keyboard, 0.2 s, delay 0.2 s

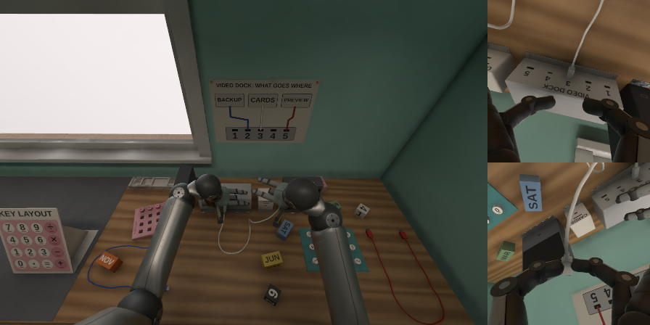R 137 569 402, 1 84 54, -90 -23 38, 7, tips 0 -15 128, 23 103 128, 0 10 131, -23 103 128. L -89 671 454, 7 92 38, -99 12 -11, 32, tips 0 26 128, 23 -101 130, 0 -24 130, -23 -101 131. Base. Head 0 44. Camera 1554, 0 70 72, 100 0 0

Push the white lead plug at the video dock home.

R> a4 f6 w3 k1 q2 l1 x7 L> a10 r25 s13 i3 q10 l4 x1
